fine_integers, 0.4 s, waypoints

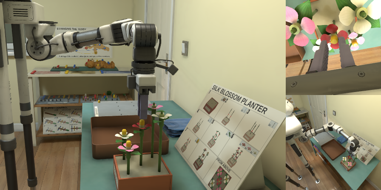R 583 -486 225, 0 0 -100, 1 -100 0, 20. Base. Camera 434 -1248 466, 19 95 -23, 98 -19 2
58315,-48625,22532,31411,228,-29,2030,0,0,0

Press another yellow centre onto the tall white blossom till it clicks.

59188,-42432,27221,31393,717,0,2030,-9,5,1
